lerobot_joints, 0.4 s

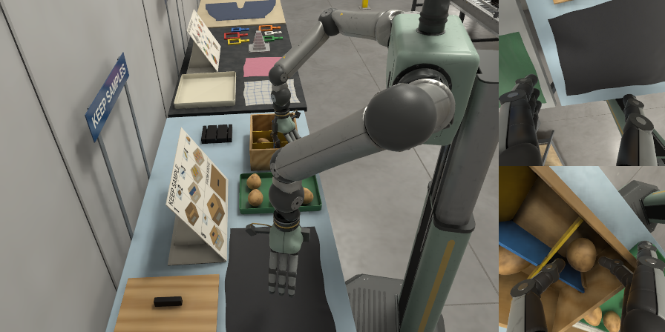R joints 82 47 -115 95 -60 -4 -12, 472 -286 77, -7 4 -100, -86 51 8, 52, tips 0 -36 144, 23 88 141, 0 33 146, -23 78 145. L joints -21 120 -10 128 -47 4 -138, 348 439 230, 0 0 -100, 0 -100 0, 126, tips 0 76 145, 23 -74 147, 0 -74 147, -23 -74 147. Torso joints 889. Base. Camera 241 1103 1052, 22 -77 -60, -97 -23 -5
{"right_j1.pos": 81.7, "right_j2.pos": 47.2, "right_j3.pos": -115.0, "right_j4.pos": 95.1, "right_j5.pos": -60.4, "right_j6.pos": -3.9, "right_j7.pos": -12.4, "right_grip.pos": 41, "right_thumb_x.pos": 0.0, "right_thumb_y.pos": -36.1, "right_thumb_z.pos": 144.4, "right_index_x.pos": 23.0, "right_index_y.pos": 87.7, "right_index_z.pos": 140.8, "right_middle_x.pos": 0.0, "right_middle_y.pos": 33.4, "right_middle_z.pos": 145.7, "right_ring_x.pos": -23.0, "right_ring_y.pos": 78.1, "right_ring_z.pos": 144.8, "left_j1.pos": -20.8, "left_j2.pos": 119.6, "left_j3.pos": -10.3, "left_j4.pos": 127.5, "left_j5.pos": -47.5, "left_j6.pos": 3.8, "left_j7.pos": -138.1, "left_grip.pos": 100, "left_thumb_x.pos": 0.0, "left_thumb_y.pos": 75.7, "left_thumb_z.pos": 144.9, "left_index_x.pos": 23.0, "left_index_y.pos": -74.1, "left_index_z.pos": 146.5, "left_middle_x.pos": 0.0, "left_middle_y.pos": -74.1, "left_middle_z.pos": 146.5, "left_ring_x.pos": -23.0, "left_ring_y.pos": -74.1, "left_ring_z.pos": 146.5, "t1.pos": 888.5, "forward.pos": 0.0, "left.pos": 0.0, "turn_left.pos": 0.0}

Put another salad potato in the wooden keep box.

{"right_j1.pos": 89.1, "right_j2.pos": 50.0, "right_j3.pos": -113.9, "right_j4.pos": 102.2, "right_j5.pos": -66.7, "right_j6.pos": -1.2, "right_j7.pos": -8.2, "right_grip.pos": 45, "right_thumb_x.pos": 0.0, "right_thumb_y.pos": -38.1, "right_thumb_z.pos": 144.4, "right_index_x.pos": 23.0, "right_index_y.pos": 95.7, "right_index_z.pos": 134.8, "right_middle_x.pos": 0.0, "right_middle_y.pos": 36.6, "right_middle_z.pos": 146.7, "right_ring_x.pos": -23.0, "right_ring_y.pos": 92.0, "right_ring_z.pos": 136.8, "left_j1.pos": -20.6, "left_j2.pos": 119.6, "left_j3.pos": -10.4, "left_j4.pos": 127.6, "left_j5.pos": -47.5, "left_j6.pos": 3.8, "left_j7.pos": -138.1, "left_grip.pos": 100, "left_thumb_x.pos": 0.0, "left_thumb_y.pos": 75.7, "left_thumb_z.pos": 144.9, "left_index_x.pos": 23.0, "left_index_y.pos": -74.1, "left_index_z.pos": 146.5, "left_middle_x.pos": 0.0, "left_middle_y.pos": -74.1, "left_middle_z.pos": 146.5, "left_ring_x.pos": -23.0, "left_ring_y.pos": -74.1, "left_ring_z.pos": 146.5, "t1.pos": 888.2, "forward.pos": 0.0, "left.pos": 0.0, "turn_left.pos": 0.0}
